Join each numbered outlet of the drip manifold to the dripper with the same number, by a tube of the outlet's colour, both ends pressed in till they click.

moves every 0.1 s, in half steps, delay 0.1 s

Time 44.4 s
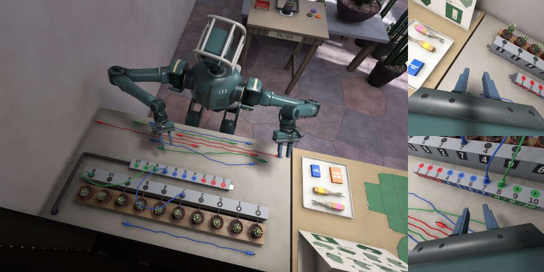C560 R465750381520576439405500469031e396709461 L604725354503577436400500494030e655722428

B493514439
B493516433
B492518428
B492519424
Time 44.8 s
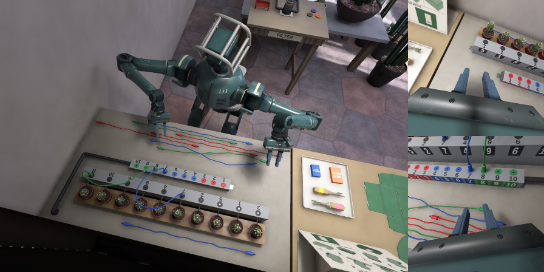C560 R455750396509576436401500487031e402709486 L587725343491577437401500513030e652722407

B492519420
B492520419
B491520420
B491519422
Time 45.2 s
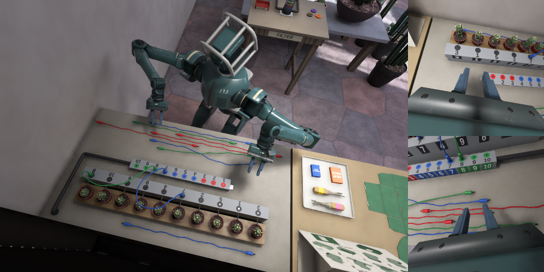C560 R447750419491576436401500514031e422709523 L560725333475577441408500539030e638722374

B492518424
B493517428
B493516434
B493514441
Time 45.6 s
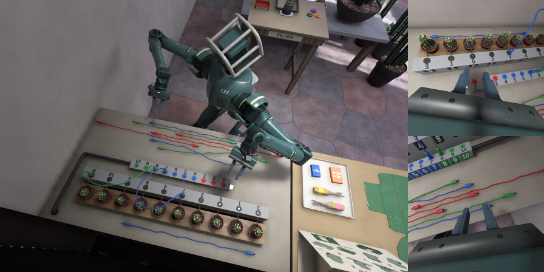C560 R445750438478576439406500535031e443709546 L537725331463577448418500558030e621722354

B494513449
B495510458
B496508467
B497505477
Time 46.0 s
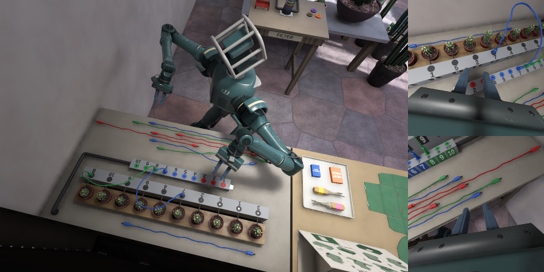C560 R446750450471576443411500546031e455709555 L524725331457577453426500567030e612722345

B499503488
hold
hold
hold
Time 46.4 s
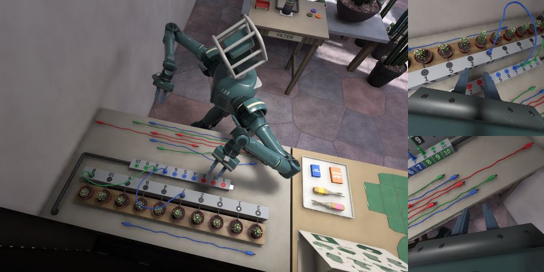C560 R446750452469576444413500549031e460709558 L520725332455577454428500570030e608722342

hold
hold
L515500475504492500540
L530502449510482497540
L545504427514472496540
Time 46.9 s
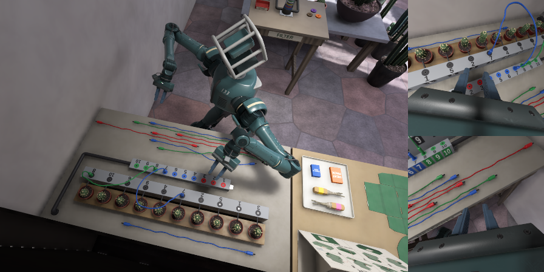C560 R446750452469576444413500549031e460709558 L521725330456577454427499568034e608722343

L551504414516468495539
L555504409516466495500
L556508411516466495500
L555514412516466495500
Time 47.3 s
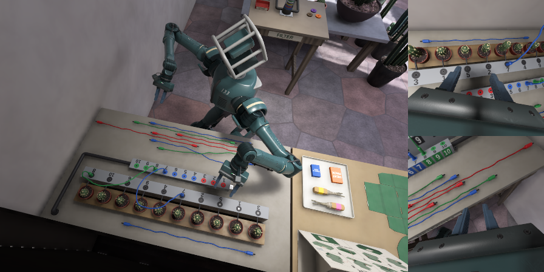C560 R446750452469576444413500549031e460709558 L532726313469584455413495550070e611723344

L552518411516466495500
L552522411516466495500
L553526413518466494500
L552530416517466493500
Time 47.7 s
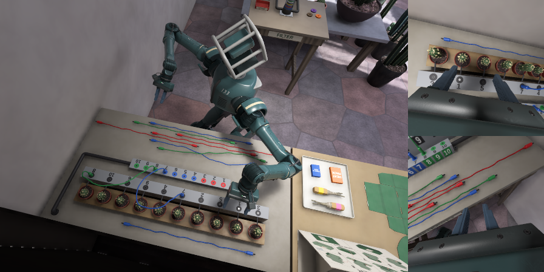C560 R446750452469576444413500549031e460709558 L544730294483590460404493526082e610722343

L550532415515466494500
L550532415516466495500
L550534415516468495500
L545540420514470496500
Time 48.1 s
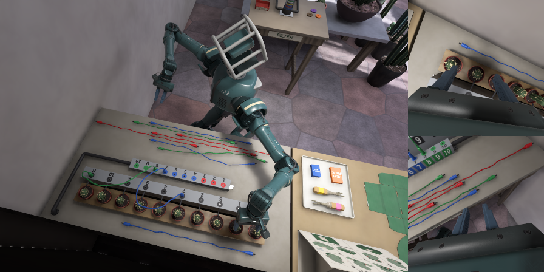C560 R446750452469576444413500549031e460709558 L556736275496595469400496500082e604720340

L538546426511472496500
L526552445507480496500e456486489
L511558463503490498500
L503560477500496500500
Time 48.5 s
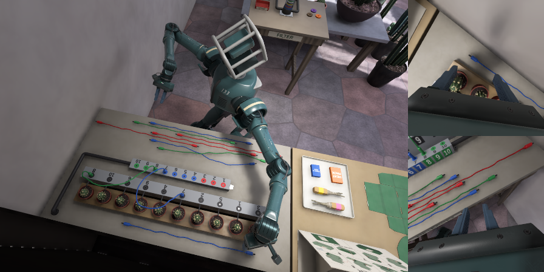C560 R446750452469576444413500549031e460709559 L565746261504598479402500480082e593717337

L498564485
L497562488
L497554490
L499532494
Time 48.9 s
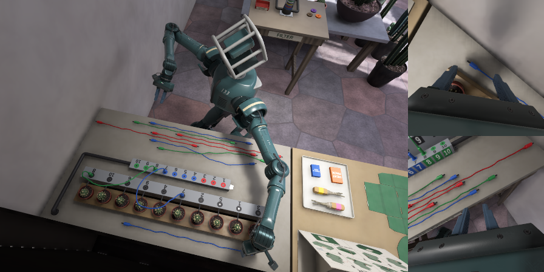C560 R446750452469576444413500549031e460709558 L565760257504598479402500478082e592719336

L499510498
L498500501500500500500
hold
L500502500500498500486
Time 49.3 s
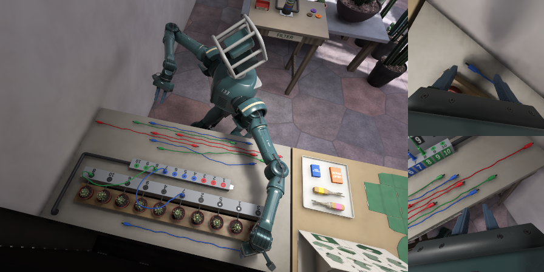C560 R446750452469576444413500549031e460709558 L565764256504598479402500478082e592720336

L504516500500494500500
L507530500500490500500
L507538500500490500500
L504536500500490500500
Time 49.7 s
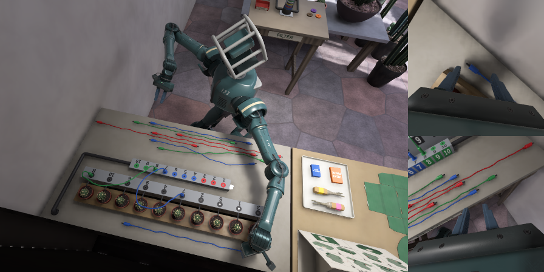C560 R446750452469576444413500549031e460709558 L566768256506598479404500473068e593721336

L503532501
L503528501
L502526499
L500522500
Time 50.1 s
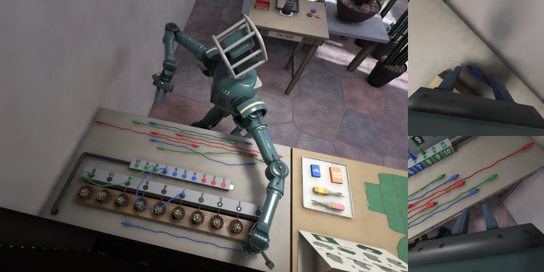C560 R446750452469576444413500549031e460709558 L567775256506598479405500470068e593722337

L498514501
hold
L500504500502498499500
hold
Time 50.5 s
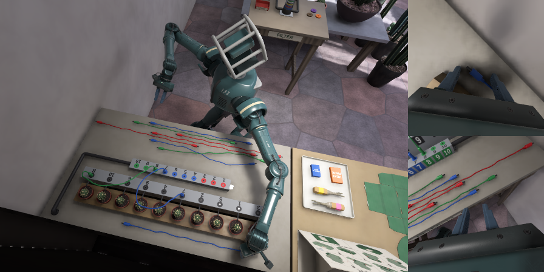C560 R446750452469576444413500549031e460709558 L567777256506598479405500470068e593722337

hold
L500502500500500500460
L500502500501500502460
L500502500501500502460
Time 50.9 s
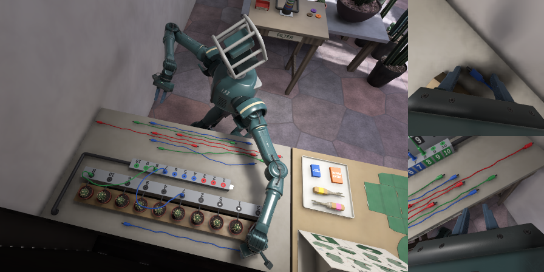C560 R446750452469576444413500549031e460709558 L567777256507598480405501469065e592722336

L500502500498500501460
L497502499498500501460
L495502499500500500462
hold
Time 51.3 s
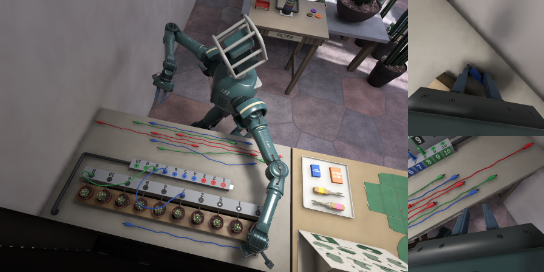C560 R446750452469576444413500549031e460709558 L567777256507598479405501469029e593722337

hold
L500502500
hold
L500498500
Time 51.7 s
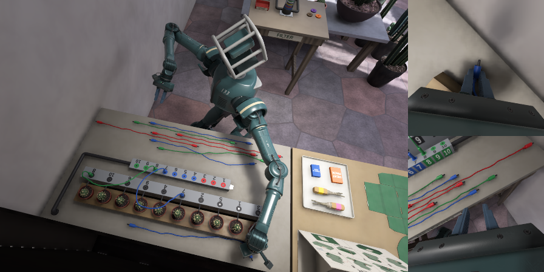C560 R446750452469576444413500549031e460709558 L567777256507598480405501469013e592722336

L500474500
L500446500
L500424500
L500414500
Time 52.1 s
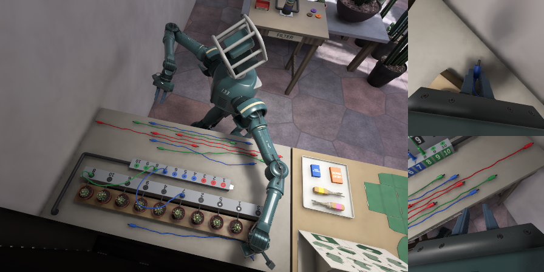C560 R446750452469576444413500549031e460709558 L566767256507598480405500469013e592720336

L502412499
L500410500497502499500
L497408499490502499500
L496406500485504498500
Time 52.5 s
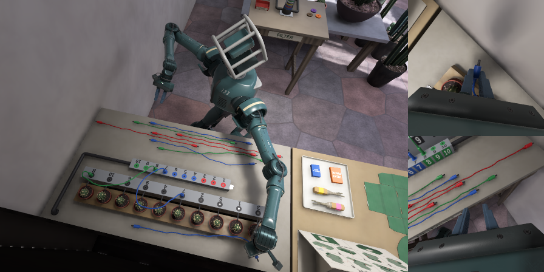C560 R446750452469576444413500549031e460709558 L566747256507597476405499470013e589716336

L490402499476506495500
L486400499468508493500
L486402499464508494500
L486406499464508494500e517490506
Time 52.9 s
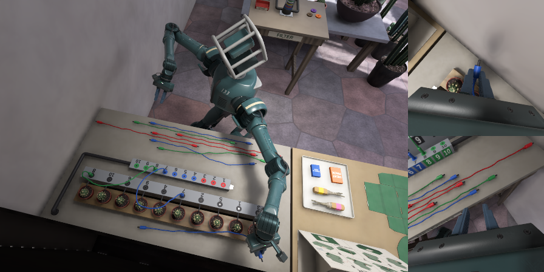C560 R446750452469576444413500549031e460709558 L563726256509589456403498476013e592714337

L484406500464508494500
L482404501464510494500
L483404499464510494500
L483404499464510494500
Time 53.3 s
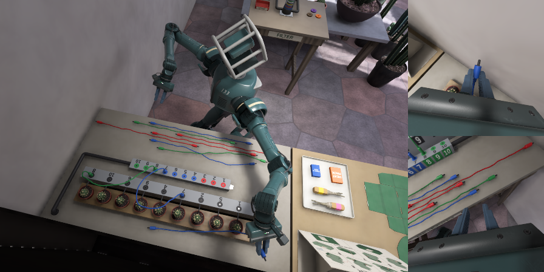C560 R446750452469576444413500549031e460709558 L560708256509576436402497483013e593712337

L482402501462510495500
L483400503462510495500
L483396503463510496500
L483394503464512498500
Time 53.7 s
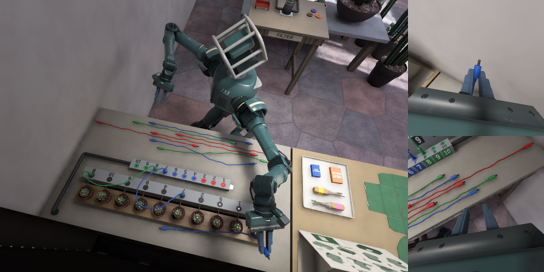C560 R446750452469576444413500549031e460709558 L556684256506552415400498492013e592709337

L482392506465512500500
L483388507465514500500e493476504
L485386509464516503500
L487384510465516504500
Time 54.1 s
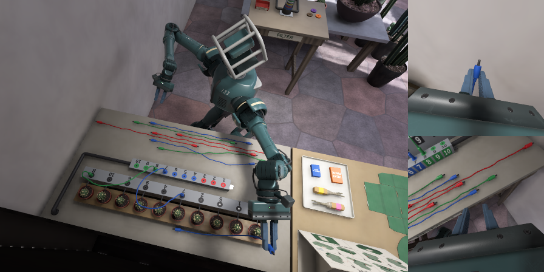C560 R446750452469576444413500549031e460709558 L552660258496529404400497503013e590704338

L486384511465516504500
L484384512467518503500
L484384512468518505500
L485382514466518506500
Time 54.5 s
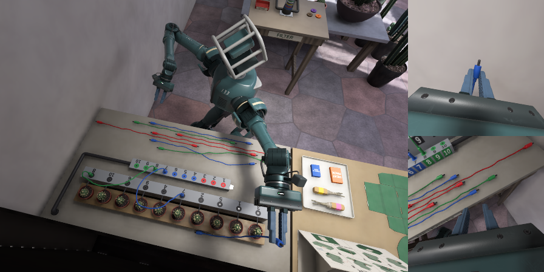C560 R446750452469576444413500549031e460709558 L549638260484508402401497515013e587700339

L485384514466518506500
L487384517468518505500e482454517
L486386524473518505500
L486390536477518504500
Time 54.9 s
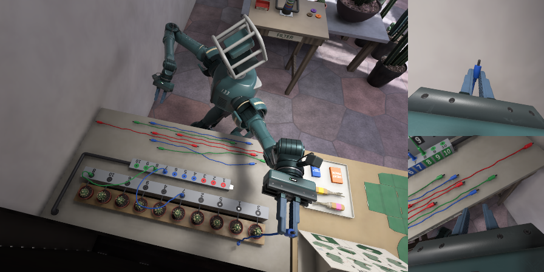C560 R446750452469576444413500549031e460709558 L546612263471484405404498529013e582690341

L485400549483518503500
L487408561491518501500
L485424576499518498500
L481442590503518498500
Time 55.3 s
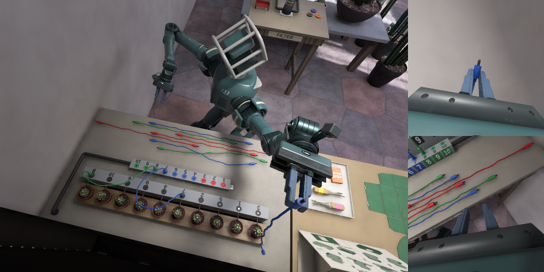C560 R446750452469576444413500549031e460709558 L543591274459475412409501542013e576676349

L479470598509518495500
L479494606512518493500
L478512608514518492500
L477522607514520492500
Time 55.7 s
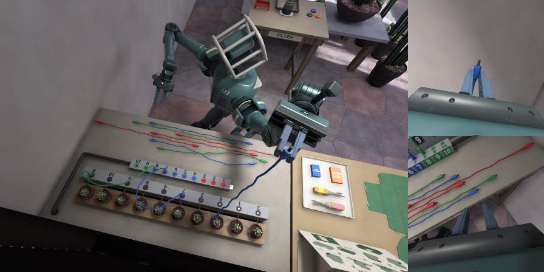C560 R446750452469576444413500549031e460709558 L538586296447482417415501553013e576669354

L476528600513520490500
L475532596514518489500
L474534590512516488500
L476536586510516489500
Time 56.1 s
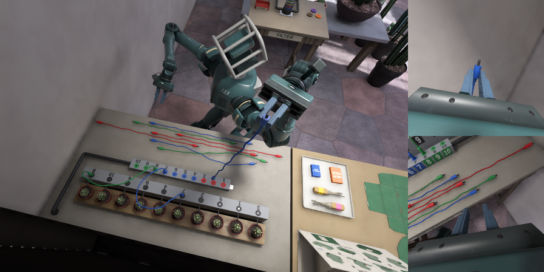C560 R446750452469576444413500549031e460709558 L533592318436494424423500564013e577670354

L476538581512516488500
L477538579512516488500e502496503
L478534573510516489500
L485530560508512493500
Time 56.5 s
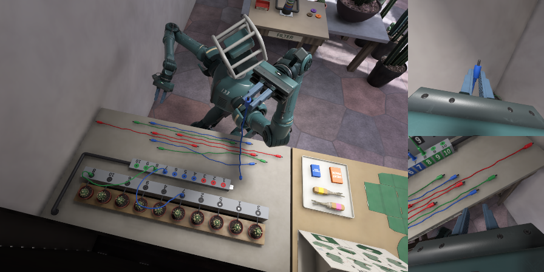C560 R446750452469576444413500549031e460709558 L528600335427505431431501573013e577670354

L491518536504508495500
L495506512
hold
hold
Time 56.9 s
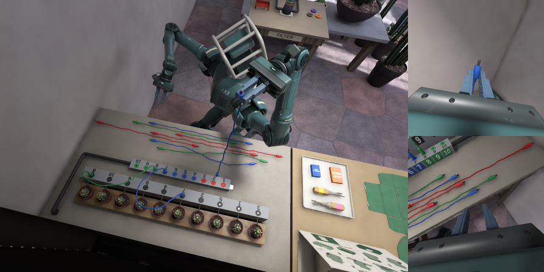C560 R446750452469576444413500549031e460709558 L526603342424509435435501576013e576669354

L500500500
hold
hold
B501499503
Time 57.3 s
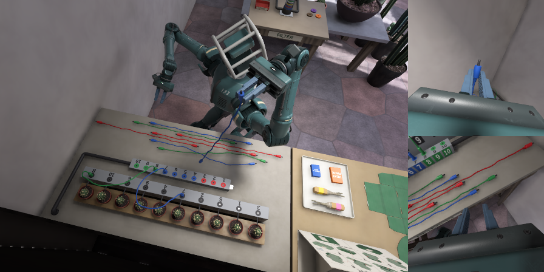C560 R446750452469576444413500549031e460709558 L526603342424509435435501576013e576670354

B502496511
B503493522
B505489532
B507486542
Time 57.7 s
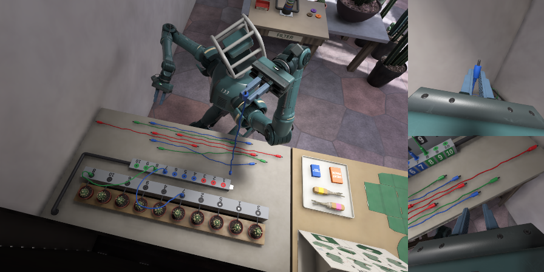C560 R445750448472576442410500544031e453709554 L531603342428509431431501572013e581670357

B509483550
B510481558
B512479565
B513477571
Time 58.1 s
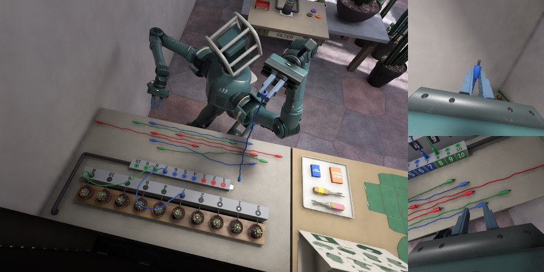C560 R443750436481576439405500530031e438709545 L543603343439509421421501561013e588670364

B514476576
B514475579
B515474580
B515474581
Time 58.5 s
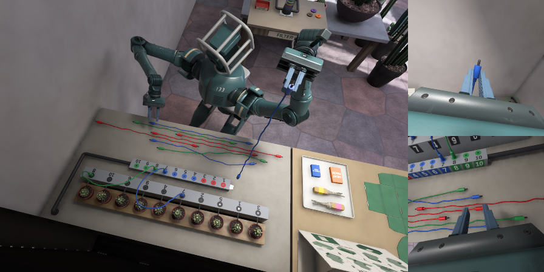C560 R443750417495577436400500508031e415709522 L562603349458509410409501542013e601670380

B514474580
B514475578
B513476575
B513477570
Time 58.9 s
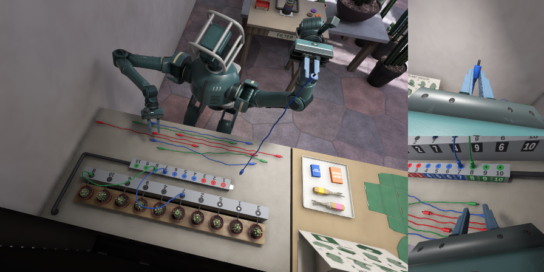C560 R449750395512577437402500481031e392709486 L581603362484509402401501517013e612670404

B511479564
B510482556
B508484548
B507487540
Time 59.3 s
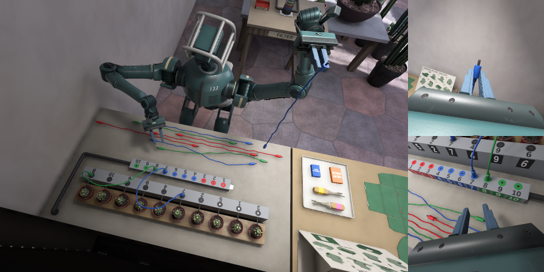C560 R455750384522577440406500466031e385709467 L590603371499509400400501501013e614670416

B505490531
B503494520
B502497509
hold
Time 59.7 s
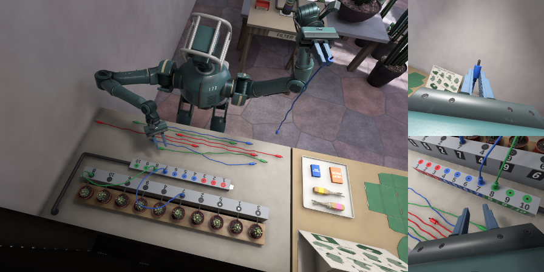C560 R459750378527577442409500458031e382709452 L595603377507509401400501493013e615670425

hold
hold
hold
hold
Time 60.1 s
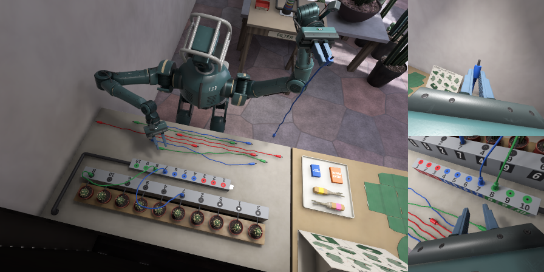C560 R458750378527576441409500459031e382709452 L595603376507509401400501493013e615670425

hold
hold
hold
hold
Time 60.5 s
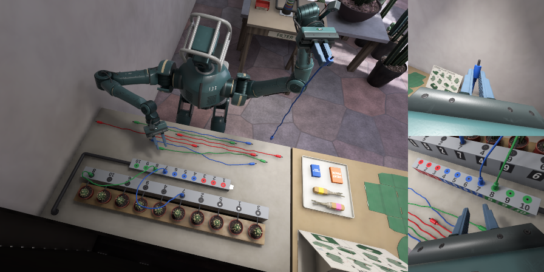C560 R458750378527576441409500459031e382709452 L595603376507509401400501493013e615670425

R481500516 L504512472504504500500
R459500533 L508524442511510498500
R438500548 L511536417516514500500
R427500557 L512540407518516499500
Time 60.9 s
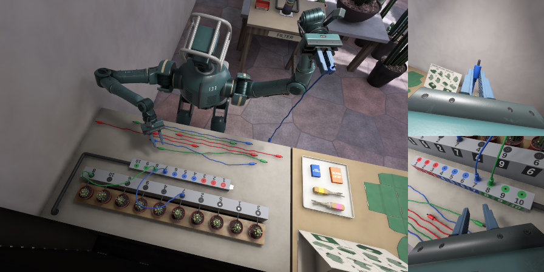C560 R451750384527576441409500459031e378712464 L597608366501516401400501499013e615672421

R418500558 L514544399520516498500
R416500554 L513544397520516498500
R417500556 L512544398520516498500
R422500560 L511546401520516498500
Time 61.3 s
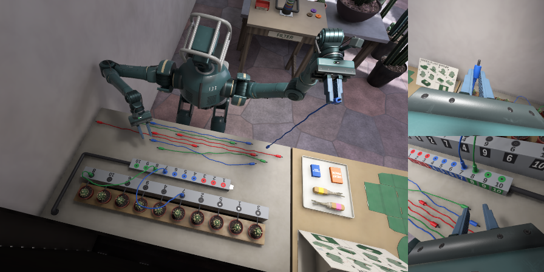C560 R435750394527576441409500459031e377720484 L599616347491529405400502510013e613674417

R426502567502500499500e532550604 L500556409521520497500
R430504570 L484568426522524494500
R428504566 L458578460520526491500
R424504564 L438586493517526490500
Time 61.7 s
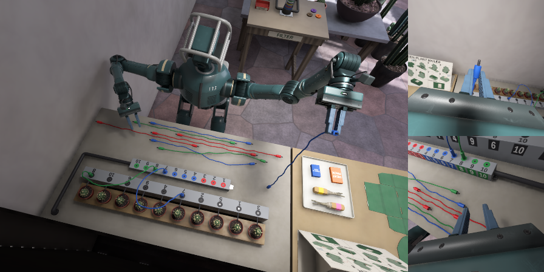C560 R417750410527576441409500459031e385732512 L596632329476546414404503528013e606674409

R421502563500498500500e544536558 L429588514516526488500
R425500561e540534548 L425588523516528488500
R435500550e530526531 L422586525516528488500
R449500539 L424588524516528488500
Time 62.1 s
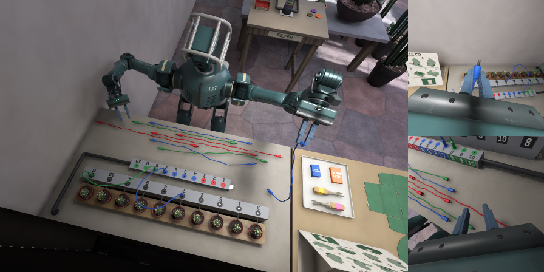C560 R402750421527576441409500458031e392738521 L582648331466556424411506545013e611684405

R471502522 L426588525516528488500
L426586525516528488500
L425586523516526488500
L424586524516526488500
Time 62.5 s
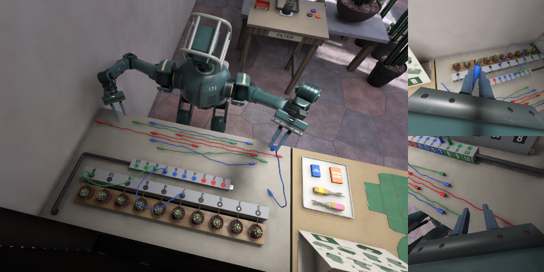C560 R397750425527576441409500458031e395740524 L566667336457567440422507563013e614693402

L425586526516528488500
L426586525514528489500
L425584523514528489500
L426584525514528489500
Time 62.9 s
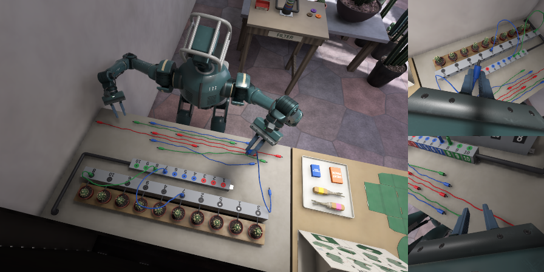C560 R397751425527576441409500458031e395740524 L550686341453577457437505577013e614700398

L425582526512526488500
L425582526511526487500
L424580529509526488500e473516479
L424578529507524489500
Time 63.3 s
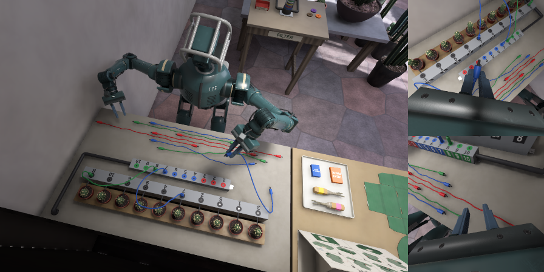C560 R397751425527576441409500458031e395740524 L531706348454585475456502590013e608706392

L424574529505524488500
L422574530505524488500
L421572531503524489500
L422572532502524487500
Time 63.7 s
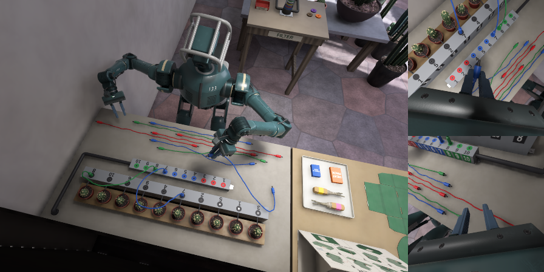C560 R397751425527576441409500458031e395740524 L515722354458590486473502596013e599710386

L422572532502524487500
L421572531501522490500
L422572530501522490500
L423572531500524488500
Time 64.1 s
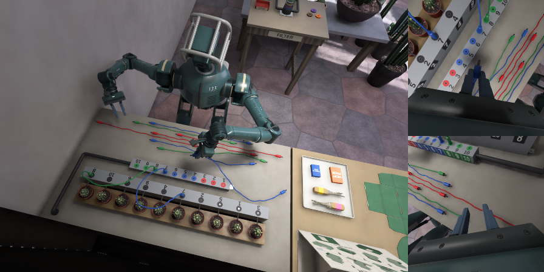C560 R397751425527576441409500458031e395740524 L500736360464593493488503599013e589713382

L422572532502524487500
L421572531503524489500
L422572530501524490500
L422570530501522490500
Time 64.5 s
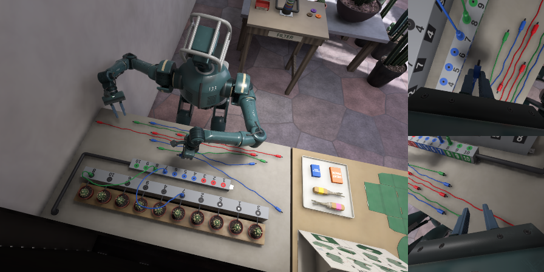C560 R397751425527576441409500458031e395740524 L481754368472596501509501600013e568719378

L420564529501518490500
L419558527500514493500
L419550525500510496500
L422542521499506498500
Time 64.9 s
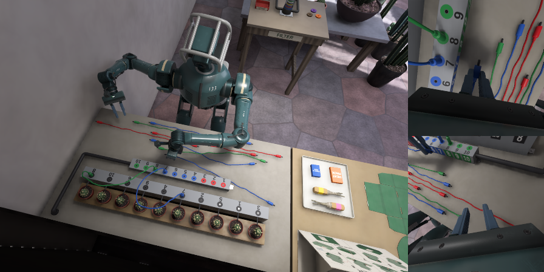C560 R397751425527576441409500458031e395740524 L466765373478598504520500598013e554722379

L422536521
L425534519
L445530514
L469526507
